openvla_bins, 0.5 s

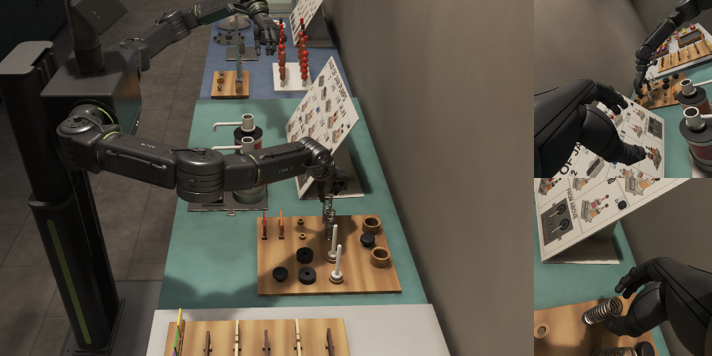R 162 43 1392, 1 81 59, 69 -43 58, 33, tips 12 16 104, 20 61 106, 5 62 105, -8 34 56, -18 32 50. L -9 -379 1592, 1 98 22, -51 -19 84, 54, tips 13 -6 105, 20 -73 105, 6 -73 105, -8 -34 55, -18 -33 50. Base. Camera 957, -1 -81 -58

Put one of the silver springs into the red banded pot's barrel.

128 133 131 128 128 128 49 128 133 128 128 118 128 128 121 128 128 128 128 128 128 128 128 128 128 128 128 128 172 128 128 128 128 128 128 128 128 128 128 128 128 128 128 128 128 128 128
